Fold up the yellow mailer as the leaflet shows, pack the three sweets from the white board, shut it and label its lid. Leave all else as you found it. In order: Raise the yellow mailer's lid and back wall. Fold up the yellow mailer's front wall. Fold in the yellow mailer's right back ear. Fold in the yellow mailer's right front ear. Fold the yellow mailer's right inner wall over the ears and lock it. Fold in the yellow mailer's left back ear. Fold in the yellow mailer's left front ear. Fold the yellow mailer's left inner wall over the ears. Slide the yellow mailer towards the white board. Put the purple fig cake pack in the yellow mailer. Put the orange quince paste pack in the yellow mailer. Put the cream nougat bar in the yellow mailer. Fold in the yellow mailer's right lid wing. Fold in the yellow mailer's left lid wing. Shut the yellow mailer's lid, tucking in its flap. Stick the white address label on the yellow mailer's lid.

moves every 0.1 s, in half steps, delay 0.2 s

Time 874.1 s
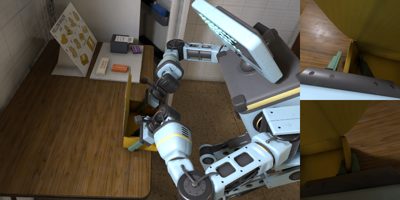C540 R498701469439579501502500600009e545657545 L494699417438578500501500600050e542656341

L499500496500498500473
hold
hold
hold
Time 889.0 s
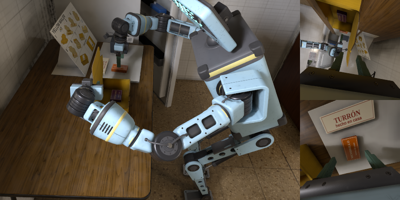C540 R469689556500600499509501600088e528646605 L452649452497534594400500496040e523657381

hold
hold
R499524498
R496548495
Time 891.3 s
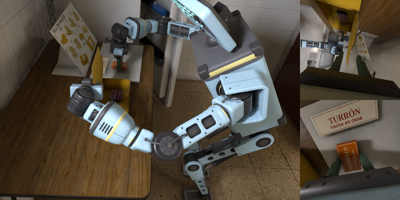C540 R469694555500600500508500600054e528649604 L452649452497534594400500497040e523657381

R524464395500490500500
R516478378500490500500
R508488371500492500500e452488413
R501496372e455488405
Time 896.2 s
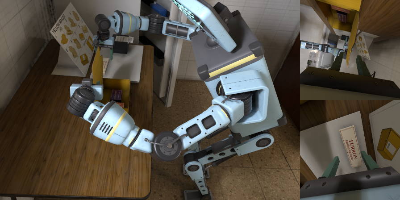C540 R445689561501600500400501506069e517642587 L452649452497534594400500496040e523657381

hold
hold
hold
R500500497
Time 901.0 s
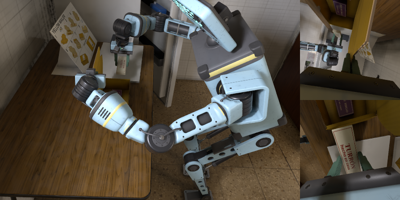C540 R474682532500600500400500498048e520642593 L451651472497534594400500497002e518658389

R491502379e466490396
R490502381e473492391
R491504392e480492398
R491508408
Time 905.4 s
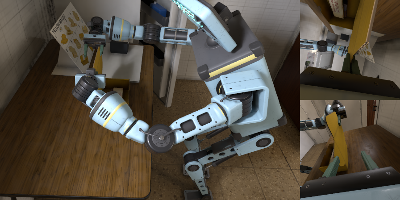C540 R438664522504535406400500495066e513651574 L451651472497534594400500497002e518658389

R549500461
R540500448
R527500440
R516500436
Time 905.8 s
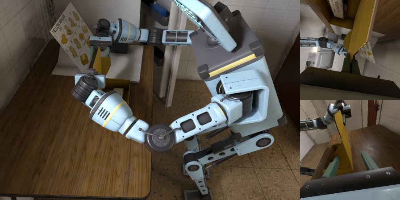C540 R447664516503534406400500496066e519661585 L451651472498534594400500498002e518658390

R507502435
R503502452e491498482
hold
hold
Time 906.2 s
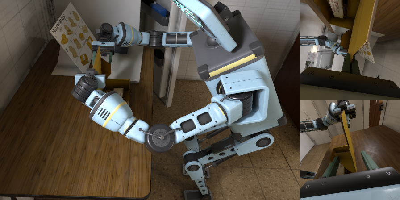C540 R452664503504534406400500496066e519665583 L451651472497534594400500497002e518658390

hold
R499500498500500500460 L501500502500500500540
R498500497500500500460 L501500494498500501540
R498500497500500500460 L498496458500498503540
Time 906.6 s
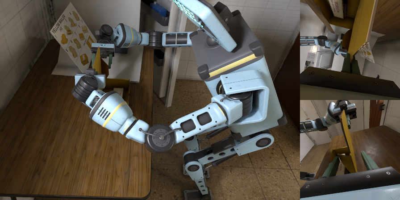C540 R452664501504534406400500496067e519664582 L451651472497534594400500497002e518658389

R499500498500500500460 L493492421499498506540
R499500498500500500469 L484496413501498507528
L474500429499498508500
L456508448499500511500
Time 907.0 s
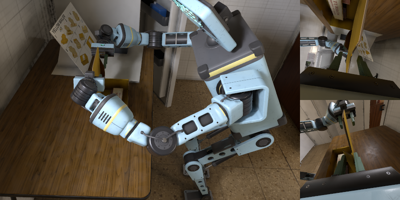C540 R451664500504534406400500496017e518664581 L451650464495534594400498496052e520658386

L442514459500500516500
L455534475500500513500
L478550482
L500556487
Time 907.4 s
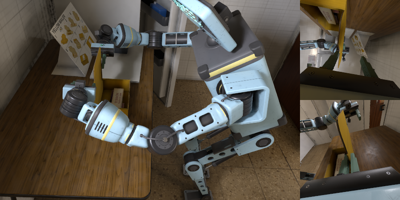C540 R451664500504534406400500496006e518664581 L442652451492534594401489495066e519655387

L516548495500500497500
L533528507500500490500e522522473
L546510520500500484500e525518467
L549500536500500484500e522516473
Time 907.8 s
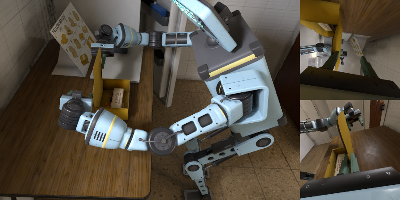C540 R451664500504534406400500495006e518664581 L440662448491534594401487495066e520660388

L543500550502500486500
L530498560501500492500
R499500496 L518496565
L508496568
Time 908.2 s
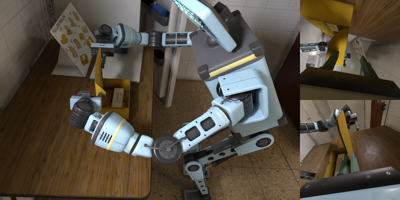C540 R452664501506534406400500494006e518664581 L450664454494534594400498495066e524663382

L501500566500500497500
L498500540
L500500516
hold
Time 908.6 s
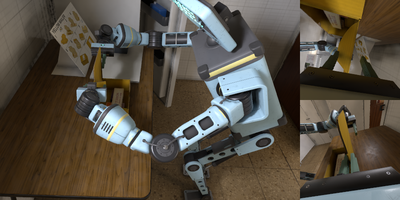C540 R451664501504534406400500496006e518664581 L452664467496534594400500495066e522665386

hold
R500500497500502500540 L498500501500500500460
R500500497500502500540 L500500500500500500460
R500500500500500500540 L500500500500500500460
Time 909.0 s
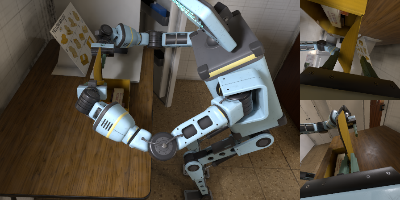C540 R451664500504534406400500496008e518664581 L452664469496534594400500495066e522665387

R500500500500500500535 L499500498500500500460
L497500500500500500465
hold
hold
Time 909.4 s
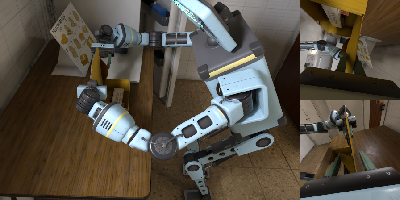C540 R452664500504534406400500496064e518664581 L452663469496534594400500496013e521665387

L500500500
R499500506
R500498536
R501494566
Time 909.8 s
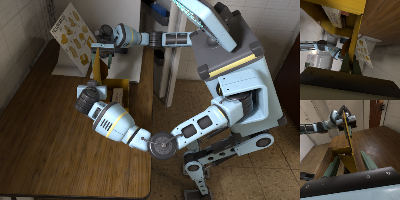C540 R452664500504534406400500496064e518664581 L452663469497534594400500496008e521665387

R502492577500502500500
R506492569504502502500 L503500500501498504500
R511486550519502511500 L517502502499500521500
R514476530535504518500e510452541 L534506504498502542500
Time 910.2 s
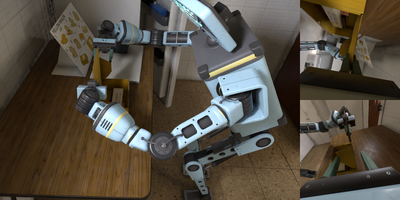C540 R452663513503535406400500497064e521664587 L452663469496534594400500496008e521665387

R518468514547506524500 L544512504499502557500
R524464504553506525500 L548518503498500562500e554534449
R532466492554508526500 L547526501498500565500
R538468480552512527500 L546532500497502564500
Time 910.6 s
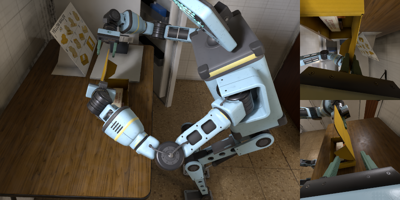C540 R455657519493558419401486498064e523655595 L460665470486533593405469497008e528669381

R544472465551514529500 L536530500499502550500
R546476451547514527500 L523524500499500534500
R537486427532510518500 L512514498500500516500
R527494405517506509500
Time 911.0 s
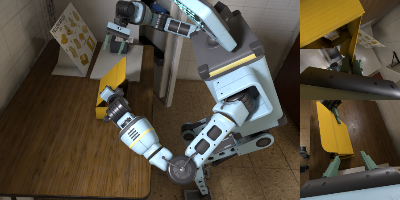C540 R464651514473581448406467498064e523642597 L468670470473525593426432497008e539677373

R522500393509504505500e465472423
R524500392508502504500e468474418
R522500393508502504500e472472410
R524502399507504505500
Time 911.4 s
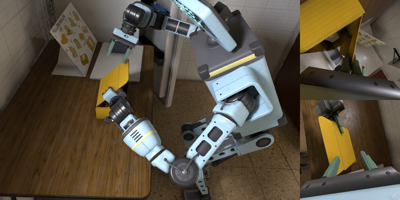C540 R470649494464584460408460498064e516634584 L469670470472524593430429497007e541678372

R529514436
R535528480
R530540502
R524546501
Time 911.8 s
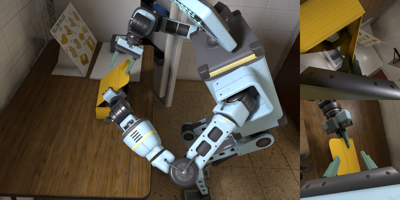C540 R476651477461585465410457498064e511630568 L469671470472524593430429498007e541678372

R516554500 L497502500502498499500
R508556501 L497502500501498502500
R498554501 L497502500
R490550500 L497502500503498500500
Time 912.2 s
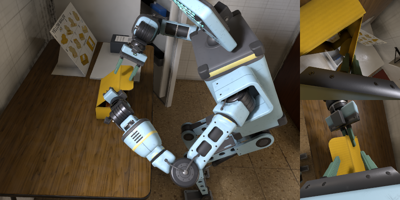C540 R480660477460585464410457498063e511635570 L470671470472524593431427499007e541679372

R486546501 L500504500501498504500
R486544501 L502508499502498509500
R488542502502500499500e501514504 L504512499501498514500
R491538502 L507514499501500517500
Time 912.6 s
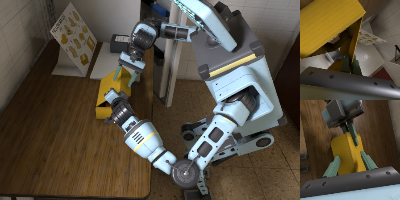C540 R478669477461585464409458498064e511641571 L471672470471523593435424499007e542680372

R494524502 L506510501
hold
hold
R493514501500496500500 L507512502500500510500
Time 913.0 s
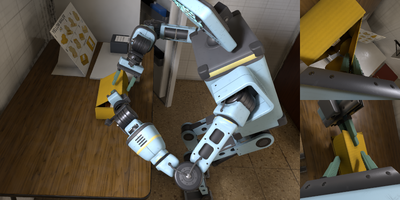C540 R477674477462585465409458498064e512643571 L472674470468520593444417499007e545683371

R490522500500494500500 L511520501500500523500
R492520499 L512524503500502526500
R496516501 L512524503500502523500
R501512502500500503500 L512524503499502521500
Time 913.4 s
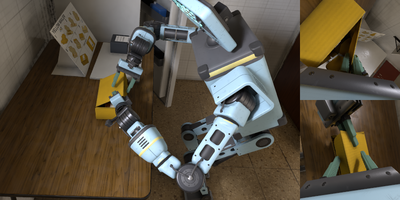C540 R477677477463586464409459495065e512644571 L473676470465517592453411499007e547685371

R505510503 L511522501498502517500
R519502508 L508516501499502508500
R536498513
R544496516 L504506502
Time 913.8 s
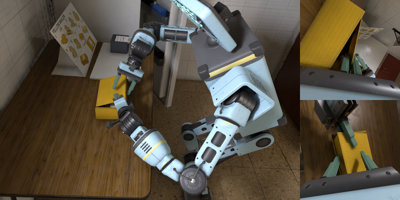C540 R478680477462585464409458495064e512646572 L474680470463512592468405499007e552689372

R542498515
R526498507
R508500504
hold
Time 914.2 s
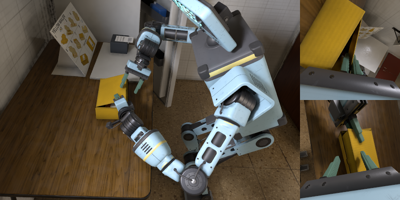C540 R487679480462585464410458495064e513647576 L474680470463512592468405499007e552690372

hold
R500502500 L501506502500502497511
R499506498 L502504496
L504498469
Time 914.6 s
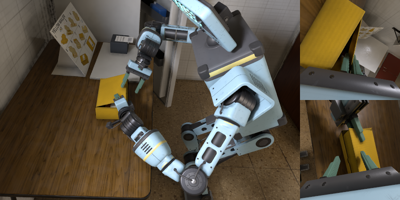C540 R487679480462585464409458495064e513647576 L474680470463512592468405499007e552690372

L503490436502502499497
L503486421e534482463
R503504500 L503486426498500501500
R503520500 L495488448486502501500
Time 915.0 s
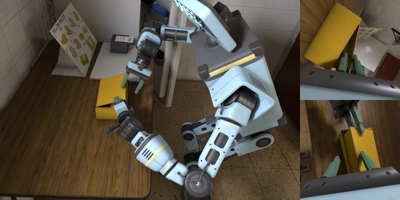C540 R487680480462585464410458495064e513647576 L475679462464512593467406499016e555689369

R503536500 L485488468471506502500
R501546502 L478486485457508504500
R501556502 L474490493447510504503
R498566501e503524498 L469490496440510504500
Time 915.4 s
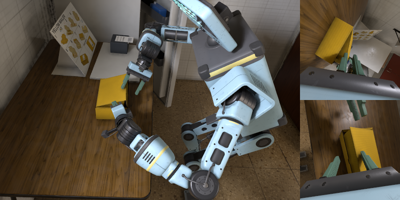C540 R487681480460584463411455496065e513649577 L474676452466525591469406514016e556682363

R498574501 L466492499440510504500
R494504499500500500500 L494506499502500499500
R494504499502500499500
R495508497501500494500 L506508495516496498500
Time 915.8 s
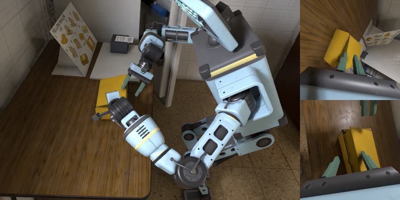C540 R487683480454580461414449497066e514650578 L469673452470556577475417550019e542669365

hold
hold
R500498500
R501492502
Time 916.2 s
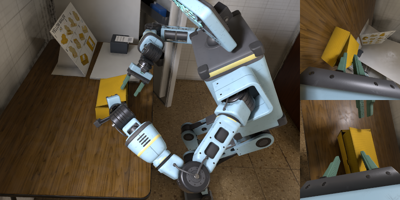C540 R486682479454580461414449496064e514650578 L470675452469547583472412539019e546672363

R501490502
R500494500500500500503
R500498500500500500503
R500500500
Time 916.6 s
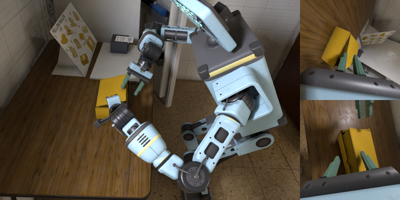C540 R486681480455581461413450496064e514649578 L470675452470546583472412539019e546672364

hold
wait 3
R482496494502500493500
R466492489503500485500
R463492489503500485500
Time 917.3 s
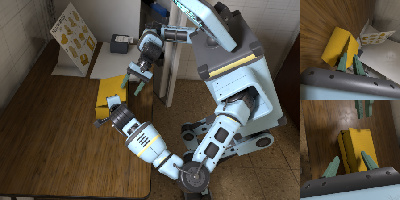C540 R486681480456581461413450496067e514649577 L470675452470546583472412539019e546672363

R471496492504500489500
R479498496
R482500499
R487498500
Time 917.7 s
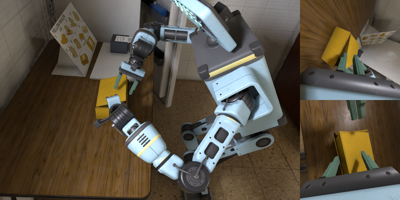C540 R479680477464586464409459495067e512647573 L470675452470546583472412539019e546672363

R494494499
R496490498
R497490500
R497494500
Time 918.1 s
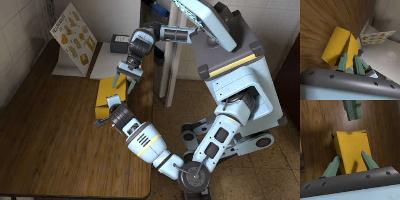C540 R477679477464586464409459495067e512646572 L470675452470546583472412539019e546672364

hold
hold
hold
hold
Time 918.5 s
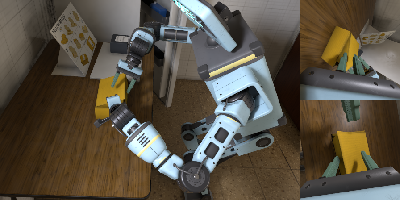C540 R477678477464586464409459495067e512646572 L470675452470546583472412539019e546672363

hold
R501508502500500503500 L490496500478504502500
R506516501 L481492502458508505500
R523518507500500503500 L474486503448510505500
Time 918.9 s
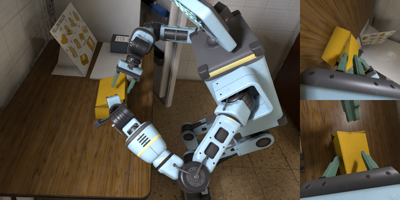C540 R477678477464586464409459495067e512646572 L470675451470548583472413540019e546672364

R540512512e506502521 L477490500451508503500
R545510515e506498521 L486492498468504502500
R543512512
R529524508
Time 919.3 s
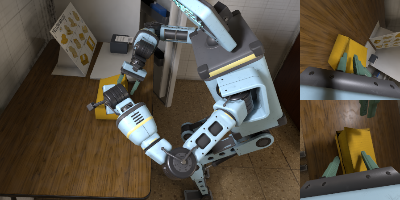C540 R482681479462585464410457495067e513647574 L465673452472572564479431569019e534664370

R512532503
R503534500
R500530500
R498528501
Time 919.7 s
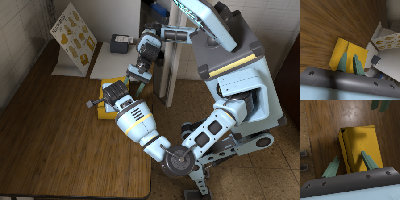C540 R487686480462585464410457495067e514649577 L465673452472574562479433571019e533662371

R498526501 L500500500
R497516500
R499506498
hold
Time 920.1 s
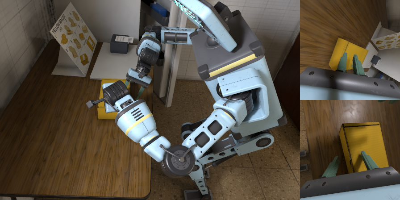C540 R487691480462585464410457495067e514653577 L465673452472573562479432571019e533662371

hold
R499464511500498500469 L500500500500500500481
R499430524500496500500
R500428538
R503450552503500500500
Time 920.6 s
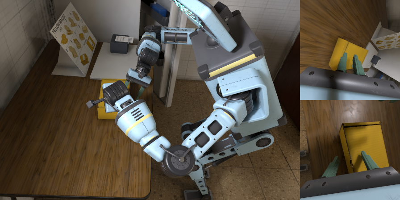C540 R487689481462585464410457495064e514652578 L465673452472573562479432570013e533662371

R504470579507504502500e525474564
R505482600508506504500e538476580
R507490615509506505500
R508490619509506505500
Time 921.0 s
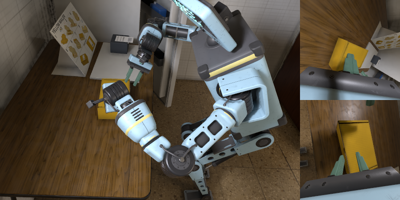C540 R487677493461585466410457494036e517645588 L465673452472573562479432570000e533662371

R505490619509508505500
R505490619509508505500
R506490617509508505500
R506490620509508505500e587486571
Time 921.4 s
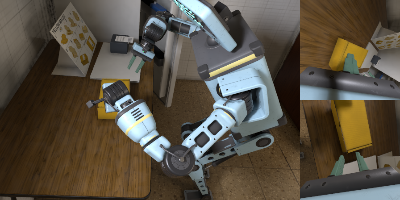C540 R489675518456586473412453495036e530643607 L465673452472573562479432570000e533662371

R505490619509506505500e591486563
R502490618509506505500e594490558
R503492620509508505500e597490548
R502494618508508507500
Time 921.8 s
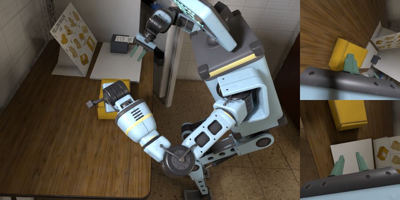C540 R490672543451585481414450497036e549641623 L465673452472573562479432570000e533662371

R502500618508508519500
R502508618505508532500
R502508618504506540500
R503510620504506543500e647486508
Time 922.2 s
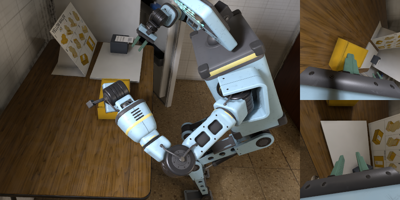C540 R490671569444582489418443498036e572639633 L465673452472573562479432570000e533662371

R504514622502508544500e636482494
R508514619501508543500e614484486
R509514618501506543500e593498482
R509512608502506542500
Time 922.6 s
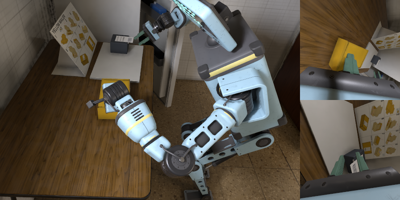C540 R491674595421561494439421501036e602636635 L465673452472573562479432570000e533662371

R506512569501504527500
R501506524500500510500
R498500501
hold
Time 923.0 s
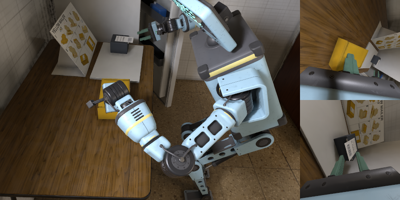C540 R493677617407538498462407502036e618639632 L465673452472573562479432571000e533662371

R497500500
R485510504501500507500
R471520508500498516500
R462520507500498516500
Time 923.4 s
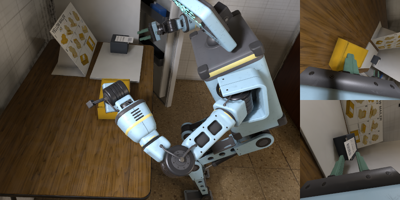C540 R492677617407537498463407501036e618639632 L465673452472573562479432571000e533662371

R466516502502500512500
R469510499500500510500
R472508500499500508500
R480506501
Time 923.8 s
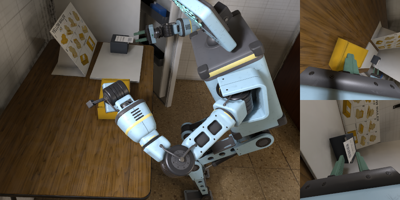C540 R486681618404528497472404501036e613649633 L465673452472573562479432571000e533662371

R492502499501500502500
hold
hold
hold
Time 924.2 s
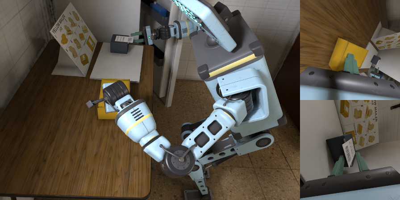C540 R481682618403524497476403501036e609653633 L465673452472573562479432571000e533662371

hold
hold
R501500502
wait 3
R500502500500500500464
hold
R500500500
